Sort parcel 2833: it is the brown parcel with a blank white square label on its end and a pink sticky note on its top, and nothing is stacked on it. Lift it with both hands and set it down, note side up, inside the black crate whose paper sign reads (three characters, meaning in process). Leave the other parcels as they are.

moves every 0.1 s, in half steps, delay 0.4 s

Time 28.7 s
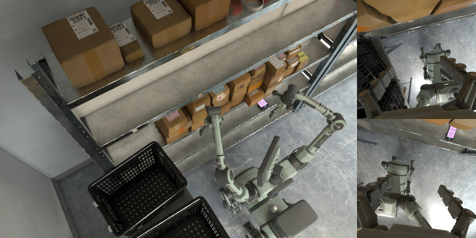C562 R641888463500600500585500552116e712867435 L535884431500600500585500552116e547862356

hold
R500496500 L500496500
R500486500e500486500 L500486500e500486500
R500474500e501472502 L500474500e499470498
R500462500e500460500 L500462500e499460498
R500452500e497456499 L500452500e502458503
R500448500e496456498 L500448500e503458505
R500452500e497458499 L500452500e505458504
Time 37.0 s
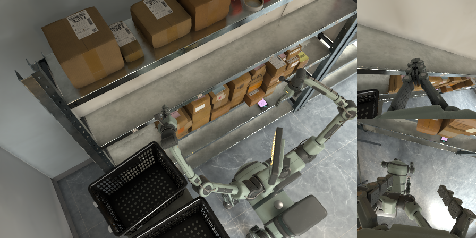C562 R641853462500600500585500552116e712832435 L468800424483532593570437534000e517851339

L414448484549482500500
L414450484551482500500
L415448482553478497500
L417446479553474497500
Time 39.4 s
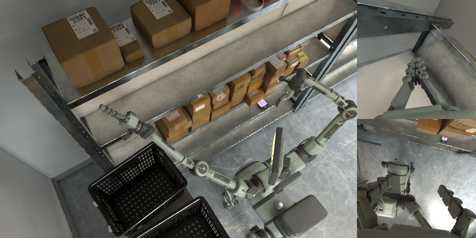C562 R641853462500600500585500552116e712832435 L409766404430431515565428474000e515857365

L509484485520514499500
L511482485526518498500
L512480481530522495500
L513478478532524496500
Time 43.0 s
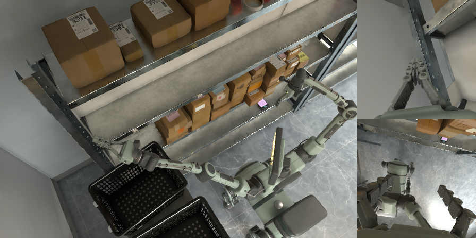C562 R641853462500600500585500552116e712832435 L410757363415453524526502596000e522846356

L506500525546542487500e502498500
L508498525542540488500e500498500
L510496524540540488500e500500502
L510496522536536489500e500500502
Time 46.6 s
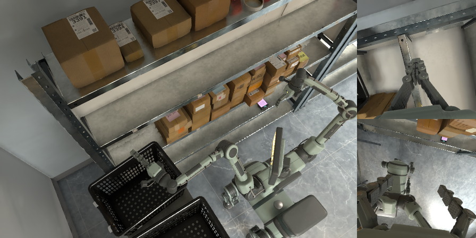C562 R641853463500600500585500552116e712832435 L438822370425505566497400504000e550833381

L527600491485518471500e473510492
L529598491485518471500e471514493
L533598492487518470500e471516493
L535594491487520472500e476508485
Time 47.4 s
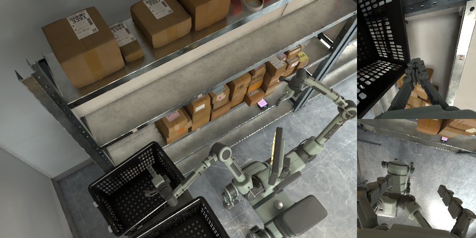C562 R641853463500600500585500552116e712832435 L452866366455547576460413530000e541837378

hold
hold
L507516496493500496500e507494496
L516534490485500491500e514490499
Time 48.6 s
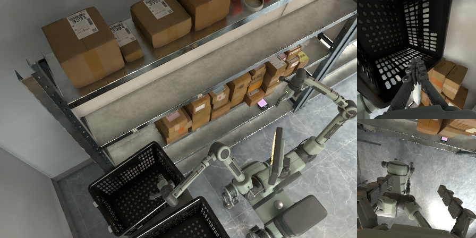C562 R641853463500600500585500552116e712832435 L465890359475577559443440556000e541839383

L533536467473502484500e496522524
L532528461474502486500e492520518
L527518458479502489500
L521508458486500493500
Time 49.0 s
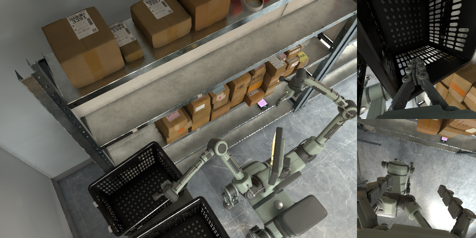C562 R641853463500600500585500552116e712832435 L473901353488591540438462568000e539845390

L520504454491498496500
L516500455493498498500
L509498469
L503496485498500500500
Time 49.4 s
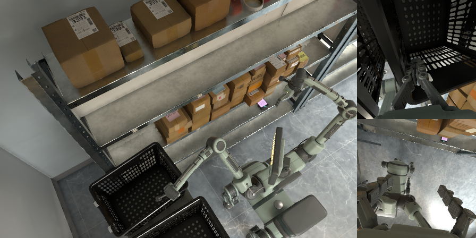C562 R641853463500600500585500552116e712832435 L479905345496597525436479574000e537848393

L490498509499500502500
L477500532501502504500
L470502553e508506517
L466506562503500503540e509510520
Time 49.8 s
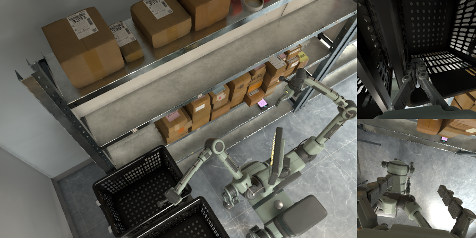C562 R641853463500600500585500552116e712832435 L481904338498598521435483574000e536849392

L461510567503500503540e505516521
L457512570505502503540e503516520
L463512560505502503540e502514516
L476510545505500503540
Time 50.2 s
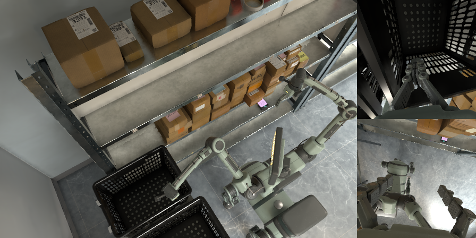C562 R641853463500600500585500552116e712832435 L476905346496598521436481575000e537850394

L487506524503500503540
L496502507500500502540
L500500500500500500540
L502500500502500500540
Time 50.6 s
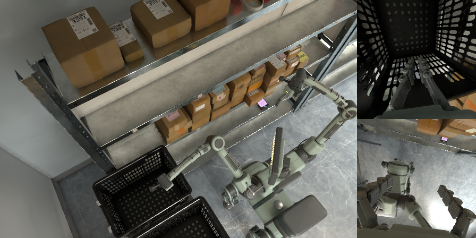C562 R641853463500600500585500552116e712832435 L467908361494597524437478574025e537854399

L502500500502500500540
L500500500500500500535
hold
hold
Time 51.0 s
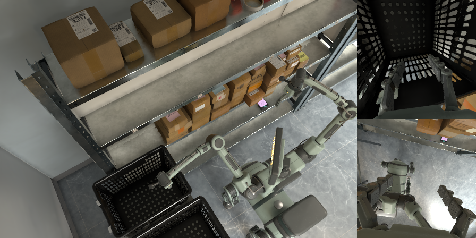C562 R641853463500600500585500552116e712832435 L467908362494597525437477574081e537854399

hold
L500508500505504495500
L499518504510510489500
L498528507515514484500
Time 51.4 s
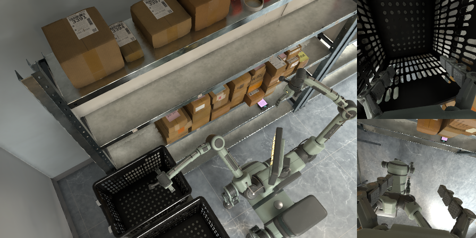C562 R641853463500600500585500552116e712832435 L467908362494597525437477574116e537854399

L498534509520518479500e465490449
L499538513521518478500e466482436
L503538514522518480500e467484434
L506542517522520482500e469494440
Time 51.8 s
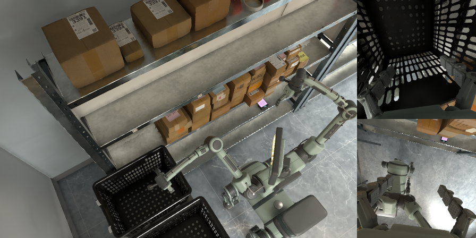C562 R641853463500600500585500552116e712832435 L467911363503595531441477577116e533855395

L509548520522520482500e467500442
L514556523522520482500e468508446
L519560526521518485500e468520462
L525550527519516487500
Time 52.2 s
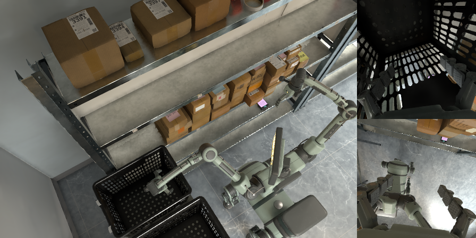C562 R641853463500600500585500552116e712832435 L467920366523587544448472581116e525852381

L531536525516512490500
L541520525512508491500e501496496
L551506523510506489500e513474485
L555500524510506491500e518472487
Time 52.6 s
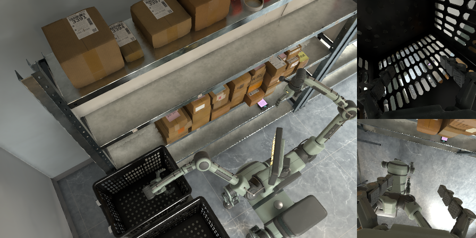C562 R641853462500600500585500552116e712832435 L471933372541574553456465583116e518856373

L558500527510506491500e519478504
L561498530509506494500e522480515
L563498530507504496500e528478520
L563498530506504499500e532476521
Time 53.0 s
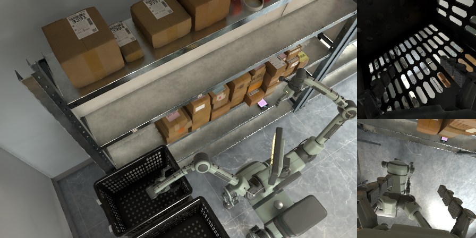C562 R641853462500600500585500552116e712832435 L481935377548566557458461582116e520852370

L562498534504502501500e536472522
L560498535502500501500
L559500533502498501500
L559498533502500501500
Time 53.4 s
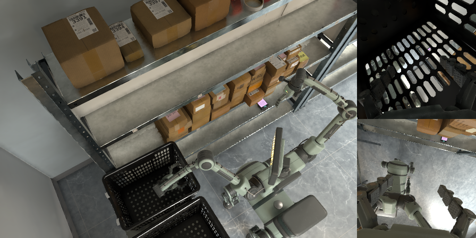C562 R641853462500600500585500552116e712832435 L494935383552561559459457581116e526848374

L558498533
L557498531502500500500e539480515
L553498530e538482513
L550496527502500500500e538492530
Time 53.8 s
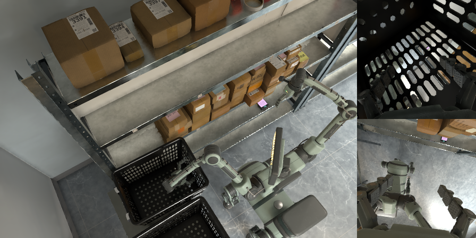C562 R641853462500600500585500552116e712832435 L506935390551561560460455580116e534842380

L545496526e535494533
L536498520
L526498512
L514500507500500500500
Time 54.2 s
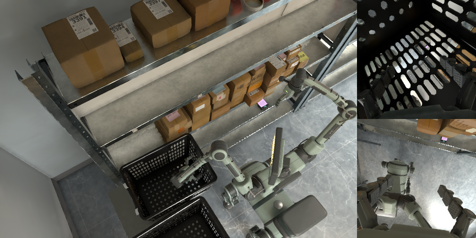C562 R641853462500600500585500552116e712832435 L516935395551561561460454579116e541839382

hold
hold
hold
R504510499499498515460e531524517 L498496500500500502490
